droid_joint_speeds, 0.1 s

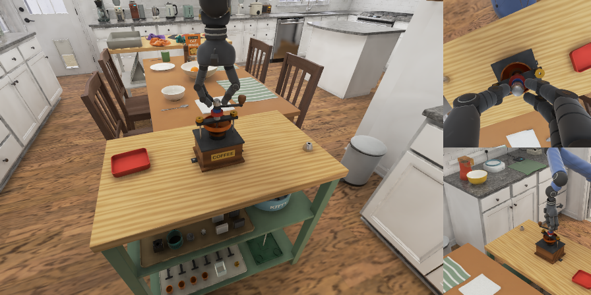R joints 128 18 -111 94 -80 35 80, 762 -19 240, -1 0 -100, 14 99 0, 26, tips 0 -25 176, 15 24 178, -15 24 178. Torso joints 497. Base. Head -3 38. Camera 143 -7 526, 79 -3 -62, -4 -100 0

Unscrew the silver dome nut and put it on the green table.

[-0.10, -0.03, 0.14, -0.08, -0.22, -0.06, 1.76, 0.83, 0.000, 0.000, 0.000, 0.000, 0.000, 0.000, 0.000, 0.000, 0.000, -0.003, 0.000, 0.000, 0.00, 0.00, 0.00]
